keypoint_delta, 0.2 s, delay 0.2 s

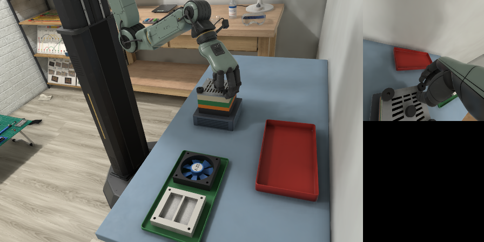R 92 472 782, 0 100 0, 44 0 -90, 29, tips 19 32 148, 31 80 150, 8 80 150, -13 49 79. Camera 623, -7 60 80, 99 12 0

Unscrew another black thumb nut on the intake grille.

R502500500527500497472500502t500503500i500495500m500495500r500500500
